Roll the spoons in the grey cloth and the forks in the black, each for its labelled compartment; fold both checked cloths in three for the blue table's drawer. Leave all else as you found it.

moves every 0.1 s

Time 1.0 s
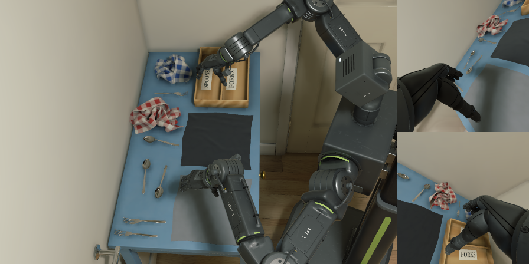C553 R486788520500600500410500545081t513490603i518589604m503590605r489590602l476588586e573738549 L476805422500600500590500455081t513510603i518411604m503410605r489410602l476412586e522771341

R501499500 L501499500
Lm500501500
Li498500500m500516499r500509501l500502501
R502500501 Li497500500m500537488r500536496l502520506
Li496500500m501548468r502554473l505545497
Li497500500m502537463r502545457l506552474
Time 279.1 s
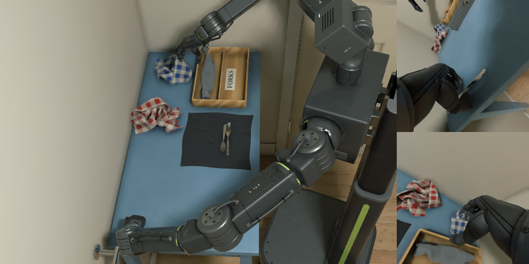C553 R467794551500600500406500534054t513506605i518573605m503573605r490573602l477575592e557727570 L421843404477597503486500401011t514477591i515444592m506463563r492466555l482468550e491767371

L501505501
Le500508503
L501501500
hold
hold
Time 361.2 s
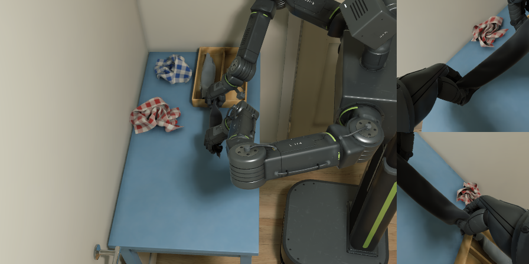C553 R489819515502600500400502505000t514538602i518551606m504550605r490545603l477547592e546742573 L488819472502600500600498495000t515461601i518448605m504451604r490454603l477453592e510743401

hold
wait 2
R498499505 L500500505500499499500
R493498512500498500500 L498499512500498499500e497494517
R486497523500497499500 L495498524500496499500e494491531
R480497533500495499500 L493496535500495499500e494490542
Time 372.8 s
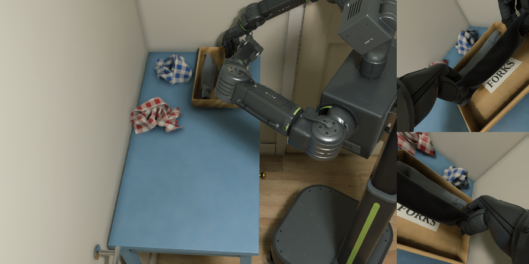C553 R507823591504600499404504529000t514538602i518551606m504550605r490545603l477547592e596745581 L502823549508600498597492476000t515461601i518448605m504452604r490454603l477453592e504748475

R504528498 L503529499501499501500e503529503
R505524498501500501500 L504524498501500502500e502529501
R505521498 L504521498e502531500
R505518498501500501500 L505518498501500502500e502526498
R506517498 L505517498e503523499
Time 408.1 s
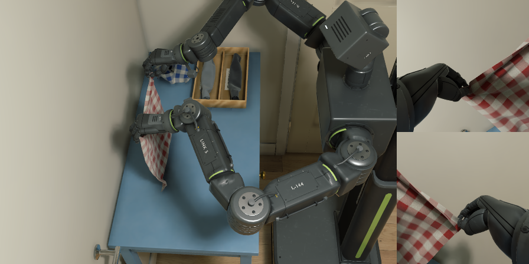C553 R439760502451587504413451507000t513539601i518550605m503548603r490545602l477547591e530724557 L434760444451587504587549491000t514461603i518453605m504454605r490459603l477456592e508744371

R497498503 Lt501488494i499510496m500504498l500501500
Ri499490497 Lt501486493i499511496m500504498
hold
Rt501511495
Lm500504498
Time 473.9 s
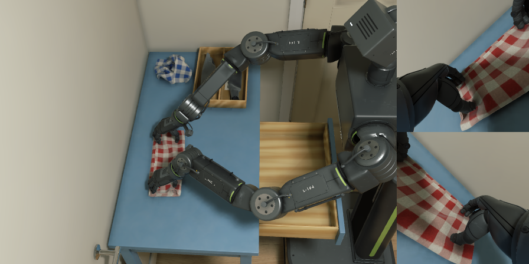C553 R442840495497600500400497503051t512508604i518572606m504572605r489572602l477574592e526763528 L442840448497600500600503494052t512493605i518428606m504428605r489428602l477424592e526791400

Rt500498500
hold
Lt501501500
Rt500497500
Rt500503500i499499500m500499500r500496500l500496500 Lt501498500m500501500r500504500l500505500
Rt501510500i499496500m500497500r500494500l500495500 Lt501490500i500504500m500503500r500506500l500507500
Rt501517498i499492499m500495499 Lt501483499i500508500m500505500
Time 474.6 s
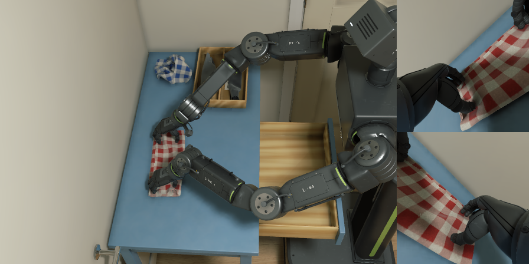C553 R443841495498600500400498503050t512509604i517571606m504571605r489569602l477570592e526764528 L442841448497600500600503494051t512492604i518429606m504429605r489431602l477429592e525791400

Rt502519498i500491499m500495499l500497500 Lt502480497i500510499m500505499l500503500
Rt502518497i500491499m500494499r500496500l500496500 Lt502482497i500509499m500506499r500504500l500504500
Rt501509499m500495500r500494500l500494500 Lt501490499i500507499m500507500r500507500l500507500
Rt500503500i500497500m500495500r500493500l500494500 Lt500499500r500508500l500507500
Rt499498501r500494500l500495500 Lt499503501i500503500r500507500l500506500
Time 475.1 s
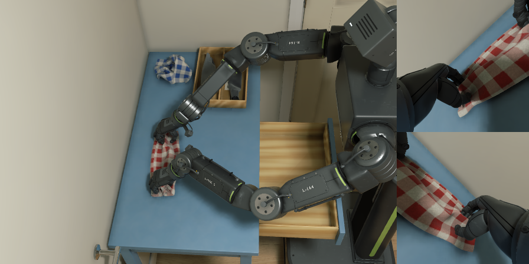C553 R442841495497600500400497503024t513526602i517561605m504564604r489562602l477563592e526764528 L441841448497600500600503494022t514473602i518439605m504437605r489439602l477438592e526791400

Rt499497501r500496500l500496500 L501502499500499500500i500502500m500503500r500505500l500505500
Rt499496501m500498500r500497500l500497500 Lt499504501
Rr500499500 Lt500504501i500501500m500501500r500501500l500501500
Rt499493502i500502501m499501501r500503500l500503500 Lt500507501i500498500m500499500r500496500l500496500
Rt499489502i500504501m499503501r500507500l500507500 Lt500511501i500495500m500496500r500492500l500492500
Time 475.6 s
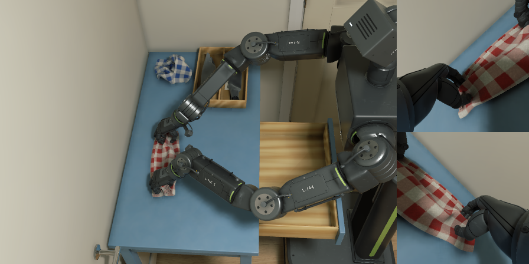C553 R442841495497600500400497503024t513525603i517561605m504562605r489558602l477560592e526764528 L441841448496600500600504495024t513476603i518440605m504439605r489443602l477441592e526791400

Rt499488502i500505501m500504501r500508500l500508500 Lt499511501m500496500r500491500l500491500
Rt499487501i501504500 Lt499511502i500495501m499496501
Rt500487501i501504499m500503500 Lt500510502i500496501
Rt500487501 Lt500510501m500499500
Rt500488501i500501500 Lt500509501
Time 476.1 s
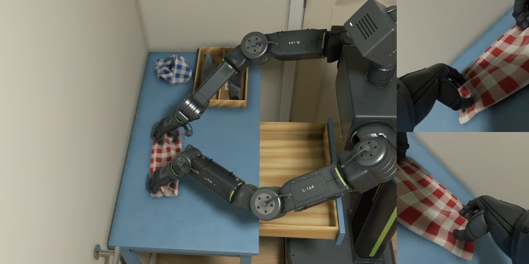C553 R442841495497600500400497503037t513516604i518566605m503566605r489566602l477567592e526764528 L441841448497600500600503495038t512484604i518434606m503434606r489434602l477432592e526791400

Rt500500501i500498500m500499500r500495500l500495500 Lt500503501i500502500m500502500r500502500l500502500
Rt501510499i499494500m500497500 Lt500495500m500502500r500505500l500505500
Rt501518497i499491499m500495499 Lt501488498i500506499m500503499r500506500l500506500
Rt502519496i500492499m500495499r500498500 Lt502481496i500509498m500505499
Rt501516496i500493499m500495499r500497500l500497500 Lt502482496i500509498m500505499r500503500l500503500
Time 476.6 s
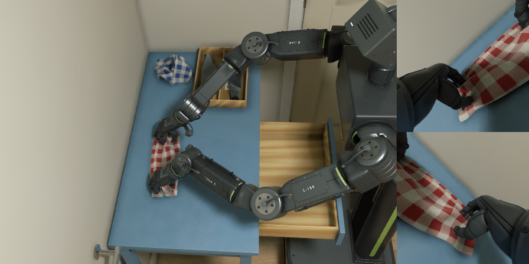C553 R443841495497600500400497503021t513527602i517559604m503563605r489561602l477563592e526764528 L442841448497600500600503495026t513477603i518439605m503438605r489440602l477438592e526791400

Rt501508498m500495499r500496500l500496500 Lt501487497i500508499m500505500r500503500l500503500
Rt500500501i500498500m500496500r500495500l500495500 Lt500496499i500505500m500504500r500504500l500504500
Rt499495502 Lt499502501i500503500r500504500l500504500
Rt499494503i500501501m500499501r500497500l500497500 Lt499504502i500502500r500504500l500504500
Rt499493502m500499501r500498500 L502502499t499505502i500501500
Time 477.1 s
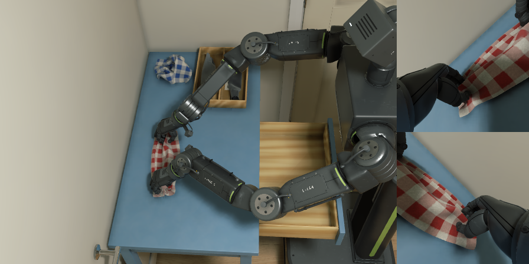C553 R442841495497600500400497504012t514532602i517556604m503559604r489556602l476557592e526764528 L441841448496600500600504495014t513469602i518443605m503442605r489445602l476443592e526791400

hold
Rt499492502i500502500r500501500l500501500 Lt500506501i500500501m500500501r500498500l500498500
Rt499492502i500501500m500498500r500502500l500502500 Lt499508502i500501501m500501501r500497500l500497500
Rt499492502 Lt499508502
Rt499494502i500500501r500499500l500499500 Lt500503501r500501500l500501500
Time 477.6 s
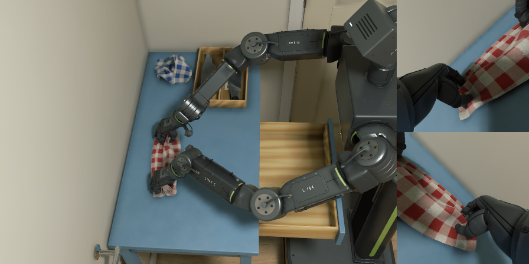C553 R442841495497600500400497504016t513529603i517557605m503558605r489556602l476558592e526764528 L441841448496600500600504495022t512477604i518443606m503443606r489443602l476442592e526791400

Rt500501500i500499500r500497500l501497500 Lt501493499i500504499m500502499r500506500l500505500
Rt500508498i500495499m500497499 Lt501486496i500508498m500504498
Rt501513496i500492498m500496499 Lt502482494i500510497m500505498
Rm500496499l500499500 Ll501502500
Rm500496499r500498500l500499500 Lt501491497m500503499
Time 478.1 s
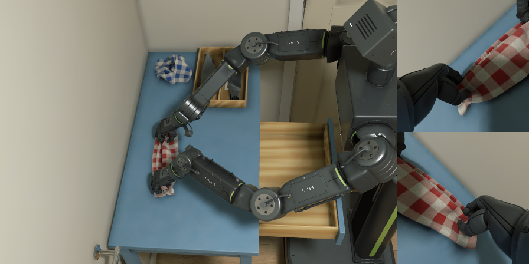C553 R442841495497600500400497504002t514538601i517551604m503554604r489553603l477554592e526764528 L441841448496600500600504495006t514466601i518448604m503447604r489449603l477448592e526791400

Rt500505498i500496499l500498500
Rt500506498m500497500r500497500l500498500 Li499507499m500503500r500502500l500501500
Ri500495499l500498500 Li499507498l500501500
Rm500497500 Lt501492497m500504499
Rl500499500 Lt501491497i500508498r500502499l500502500
Rt501507497i500494498m500497499r500498500l500499500
Rm500497499l500499500
Lt501490496m500504499r501502500
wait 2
Li499508497
Ll500501500
hold
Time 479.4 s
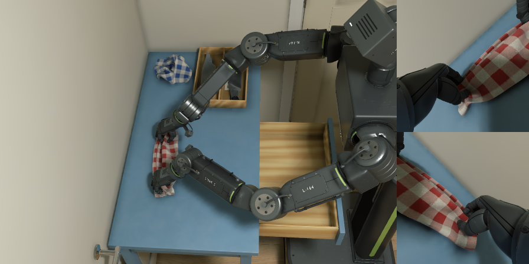C553 R442841495497600500400497503001t514538601i518551604m503552604r489550603l477551592e526764528 L441841448496600500600504495005t514466602i517449605m503448605r490451603l477451592e526791400

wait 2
R501500500 L501501499
R502497500 L501498499
R502493500 L502494499
R502489500l500499500 L502490499
R503486500 L503486499
R504483500 L504484499
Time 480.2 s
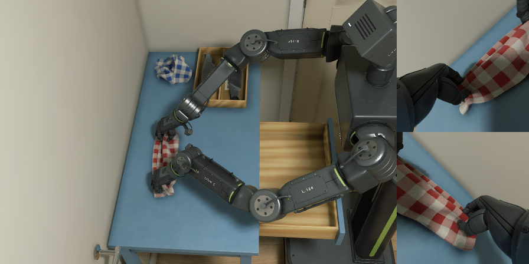C553 R442839495497600500400497504000t514538601i518551604m503551604r489549603l477550592e526762530 L442839448497600500600503495004t514466602i517449604m503448604r490451603l477451592e526791398

R508481499 L507481500500501500500
R513479499 L511479500m501504499
R520477499500501499500 L517477499500501499500
R525476499 L521476499500501499500
R524479499 L521479499t501489496r500502499
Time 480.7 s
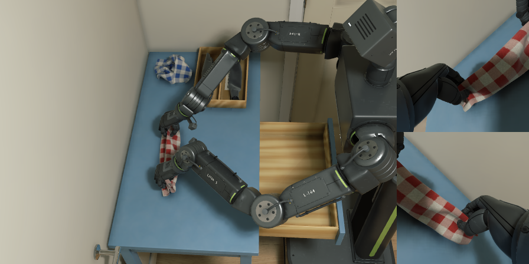C553 R448830495497600500400497504000t514538601i518551604m503551604r489549603l477550592e527754536 L446830448497600500600503494004t514466602i517449604m504449605r490451603l477451592e526790393

R520483499500501499500 L517483500500501499500e500496489
R513490499 L511490499i500508498
hold
Lr500502500l500501500
L501499500i500509497m500504498
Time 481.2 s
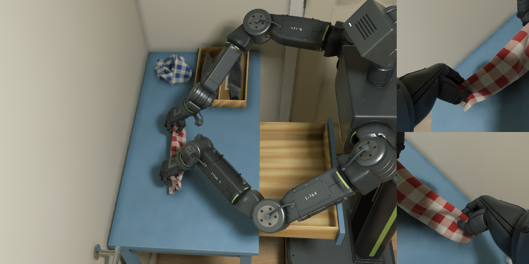C553 R453826495498600500400498505000t514538601i518551604m503551604r489549603l477550592e528751540 L451826448498600500600502493004t514466602i517450605m504449605r490452603l477452592e526789390

Lt501488495
hold
Lm500504499
hold
R502499500 L502499500
R507499500 L506499499
R513498499 L513499499500500499500
R524498498500501499500 L523498498e505502488
R534497497 L533497498e504497480
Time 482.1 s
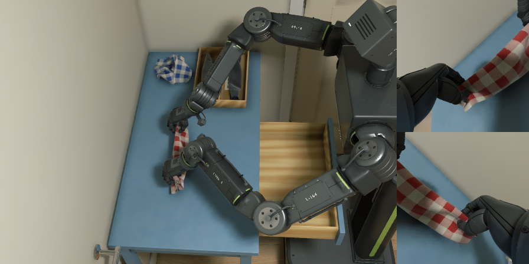C553 R456825494498600500400498505000t514538601i518551604m503551604r489549603l477550592e529750542 L454825447498600500600502493004t514466603i518450605m504449605r490452603l477452592e527790388

R545497497500501498500 L543496496500501499500e504491472
R552497496 L550496496500501498500e503485468
R558496496500501497500 L556496496500501497500e502479467
R561496496 L559496496e498468469
R561496496500501497500 L559496496500500497500e494458472
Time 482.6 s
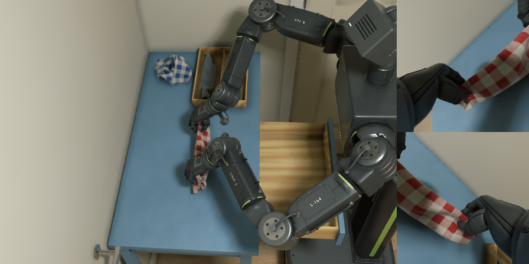C553 R477824493500600500400500507000t514538601i518551604m503551604r489549603l477550592e534746551 L474824446499600500600501492004t514466603i518450605m504449605r490452603l477452592e529784374

R559496496 L557496495499500497500e492454478
R553496496500500497500 L552497494499500496500e492456484
R547497496 L546497495e493462490
R536498497 L535498496500500497500e494469495
R526499498500501498500 L525498497e495476499
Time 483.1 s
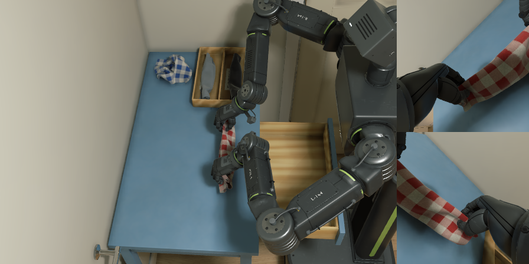C553 R498823491502600500400502507001t514538601i518551604m503551604r489549603l477550592e538746557 L495823445502600500600498492004t514466603i518450605m504449605r490452603l477452592e526767368

R515499499 L514499498
L507499499
hold
hold
hold
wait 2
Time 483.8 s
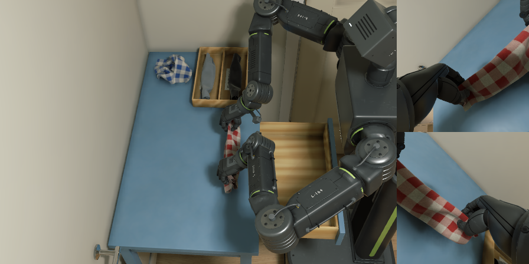C553 R502822491504600500400504508001t514538601i518551604m503551604r489549603l477550592e538746557 L498822444503600500600497492004t514466603i518450605m504449605r490452603l477452592e526763367

B496500500
B485500500
B470500499
B456500499
B446499498
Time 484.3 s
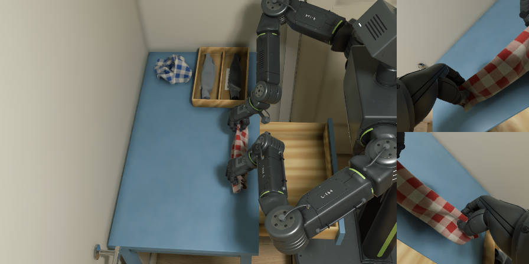C553 R512823491504600500400504508001t514538601i518551604m503551604r489549603l477550592e549745556 L508823443504600500600496492004t514466603i518450605m504449605r490452603l477452592e536763366

B441499498
B442500498
B449500499
B460500499
B476500500
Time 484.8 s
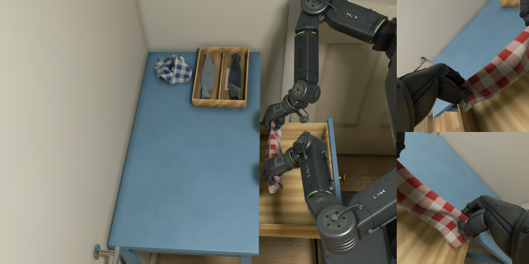C553 R540822489503600500400503509001t514538601i518551604m503551604r489549603l477550592e576746555 L536822442503600500600497492004t514466603i518450605m504449605r490452603l477452592e562764365

hold
hold
hold
hold
hold
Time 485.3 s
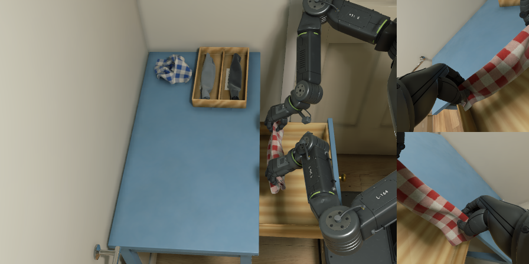C553 R541823489504600500400504509001t514538601i518551604m503551604r489549603l477550592e578746554 L537823442504600500600496492004t514466603i518450605m504449605r490452603l477452592e565764365

hold
hold
hold
hold
hold
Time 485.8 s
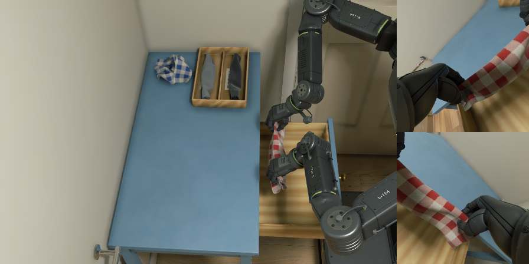C553 R541823489504600500400504509001t514538601i518551604m503551604r489549603l477550592e578746554 L538823442503600500600497492004t514466603i518450605m504449605r490452603l477452592e565763365

hold
R501505500 L501505500
R500512500500500501500 L500512500500500501500e498500503
R500523501500500502500 L499523501e496499506
R499531501 L499530501500500502500e493496511
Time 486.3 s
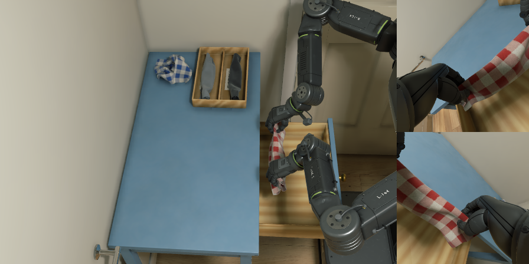C553 R541826489503600500400503509001t514538601i518551604m503551604r489549603l477550592e578748554 L537826442503600500600497492004t514466603i518450605m504449605r490452603l477452592e564764366

R499536501500500503500 L499535501500500502500e495504511
R499538500500500503500 L499537500500500503500e497511510
R500538500500500503500 L499538500
R500538500500500503500 L499539500501500503500
R499538500500500503500 L499538500501500503500
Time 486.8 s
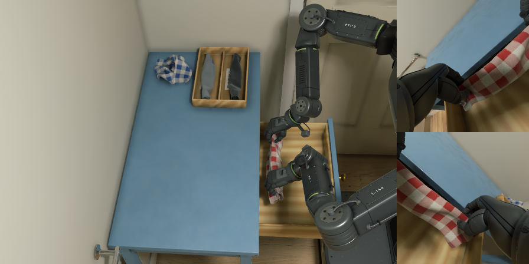C553 R541842489500600500400500509001t514538601i518551604m503551604r489549603l477550592e576759551 L536842442500600500600500492004t514466603i518450605m504449605r490452603l477452592e563768370

R499537500500500503500 L499537500
R499531500 L500531500500500502500e502518508
R500524500500500502500 L500524500500500502500e501513507
L501514500
R501506500
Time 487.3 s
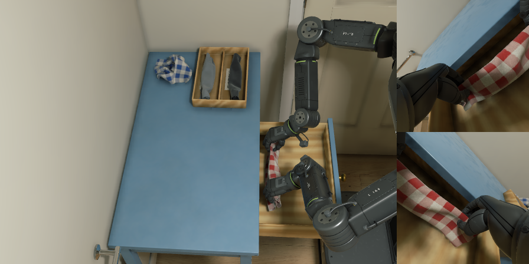C553 R540854489497600500400497509000t514538601i518551604m503551604r489549603l477550592e576768548 L536854442497600500600503492004t514466603i518450605m504449605r490452603l477452592e564776373

hold
hold
hold
R501502500 L500502500
R500506500 L500506500
R500510500 L500510500
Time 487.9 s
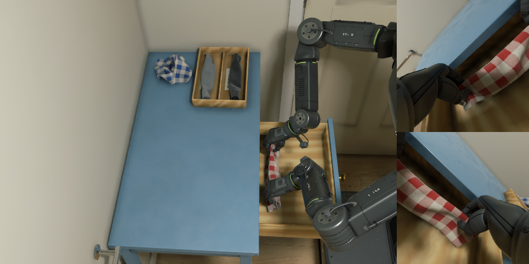C553 R540856489497600500400497509000t514538601i518551604m503551604r489549603l477550592e576769548 L536856442497600500600503492004t514466603i518450605m504449605r490452603l477452592e564777373

R500512500 L500513500
R500513500e496504491 L500513500
R500512500500500501500e493499488 L499512500
R499511500e488492482 L499511500500500501500r500502499
R499510500e485487478 L498509500500500502500
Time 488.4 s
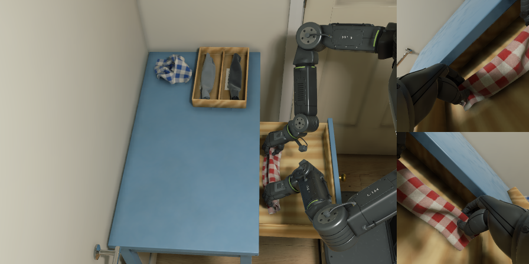C553 R539861489496600500400496509000t514538601i518551604m503551604r489549603l477550592e574769544 L535861442496600500600504492004t514466603i518450605m504449605r489453603l477452592e565780374

R498508501501500501500e485485478 L499508500
R499505501e487487479 L499506500
R499502501501500501500e492491487
Re495495491
hold
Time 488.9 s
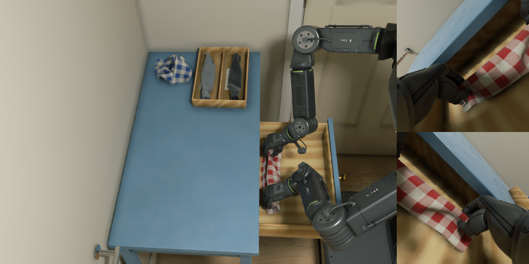C553 R538864489495600501400495508000t514538601i518551604m503551604r489549603l477550592e570765537 L534864442495600500600505492004t514466603i518450605m504449605r489453602l477452592e565781375

hold
hold
hold
R502503500e497499493 L501502500
R502506500e495498488 L502506500
R502508500e493496483 L502508500
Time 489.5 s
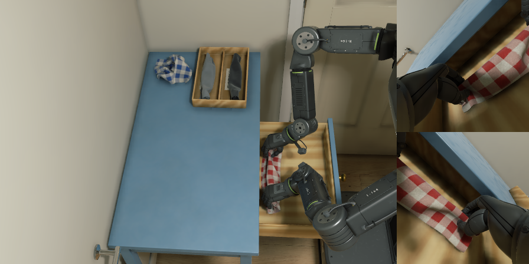C553 R539865489495600501400495508000t514538601i518551604m503551604r489549603l477550592e569764535 L534864442495600500600505492004t514466603i518450605m504449605r489453602l477452592e565782375

R501508500e493496482 L502508500
L501506500
hold
hold
hold
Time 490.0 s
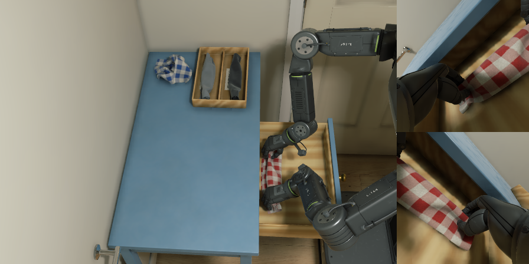C553 R539867489495600501400495509000t514538601i518551604m503551604r489549603l477550592e567763531 L535867442495600500600505492004t514466603i518450605m504449605r489453602l477452592e566783376

hold
hold
R500502500 L501502500
R500505499 L501505500
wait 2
R501500500
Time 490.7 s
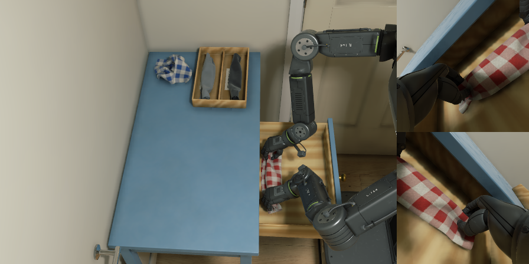C553 R539868489495600501400495509000t514538601i518551604m503551604r489549603l477550592e567764530 L535868442495600500600505492004t514466602i518450605m504449605r489453602l477452592e566784377

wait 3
R500502500 L501503500
R500505500 L501506500
hold
hold
R501503500500500499500m500498500
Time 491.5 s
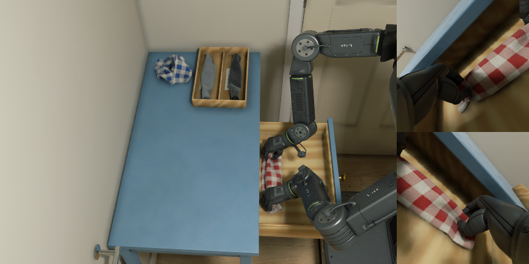C553 R539869489494600501401494509000t514538601i518551604m503551604r489549602l477550592e567765530 L535869442495600500599505492003t514465602i518450605m504449605r489453602l477452592e566785377

hold
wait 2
R501502500 L501503499
L501502499500500499500
R501501500t500507498 Lt500493498i500507498m500503499r500500499l500499500
R501500501499500498500t500506498e502501506 L500501500500500498500t499502501i500501500m500499500r500496500l500495500
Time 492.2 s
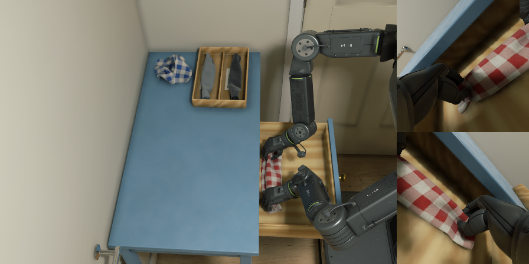C553 R539869489495600501400495509000t514538601i518551604m503551604r489549602l477550592e567765530 L535869442495600501600505492004t514466603i518450605m504450605r489452602l477452592e566784377

Rt500502500i500496500m500499500r500501500l500501500e502502505 Lt499508502i500498500m500498500r500494500l500494500
Rt499494502i500499501m500501501r500503500l500504500 L501501500t499509502i500497501m500497501l500494500
Rt499488503i500502501m500502501r500504500l500505500 Lt499509502
R501501500500500500500t499487503i500504501m500503501r500505500l500505500 Lt499510502i500495501m499496501r500497500l500497500
Rt499487502i500506500m500505501r500505500l500504500 Lt499510501i500494500m499495500l500497500
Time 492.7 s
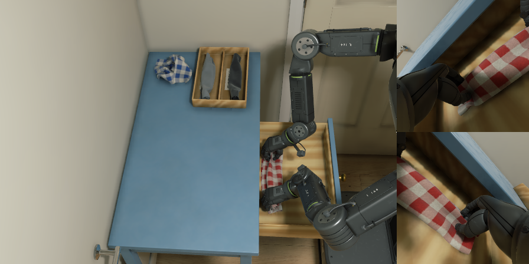C553 R539868489496600500400496509011t513529604i518552605m503552605r489553602l477555592e568765531 L535869442496600501600504492015t513474605i518447605m503446605r489446602l477444592e566784377

Rt499489501i500506500m500506501l500503500e502505503 Lt499509500i500494500
Rt499490501 Lt500508500i500495500m500497500
Rt499490501i500505501m500506501r500502500l500502500 Lt500509500i500495500r500497500l500497500
Rt499491501i499505501m500506501r500502500l500502500 Li500495500
Rt500490500i499506500m501507500r500503500l500504500 Lt500508500i500493500m500497500r500496500l500496500
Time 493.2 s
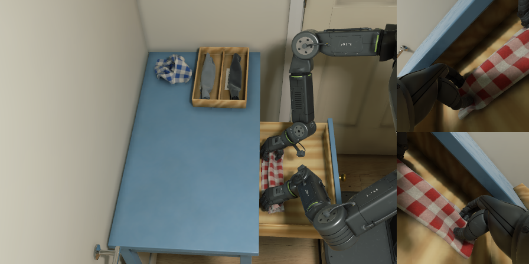C553 R538868489496600500400496509026t512520604i517559606m503559605r489557602l477559592e568766532 L535869442497600500600503492028t512482604i518441605m503443605r489442602l477441592e566784377

Rt500490500i500505500m501506500r500503500
Rt500491500i500505500m501506500r500503500l500504500 Lt500507500i500493500m500495500r500496500l500496500
Rt500491500i500505500m500505500r500504500l500503500 Lm501495500
Rt500490500i500506500m499502500r500505500l500505500 Lt500507500i500494500m501493500r500495500l500496500
R502502500m499500500 L501501500t500505500i500497500
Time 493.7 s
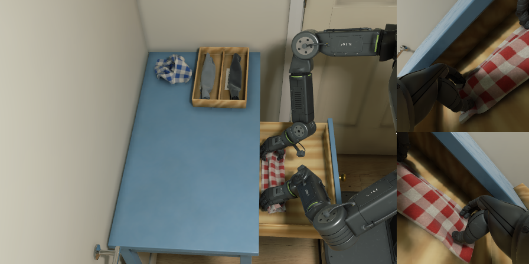C553 R538868489496600500400496509041t512512604i517565605m504566605r489563602l477565592e568766532 L535869442497600500600503492042t512489604i518433605m504435605r489437602l477435592e566784377

Rt501490500i500507500m499501500r500504500l500505500 Lt500506500i500499500m500497500r500496500l500495500
Ri500503500m500501500l500503500 Li500501500
Rt501492500m500503500r500504500l500504500 Lt501506500i500499500m499498500r500496500l500495500
Ri500499500
Rt500494500i500501500m500504500r500505500l500503500 Lt501506500i500497500m500497500r500496500l500497500
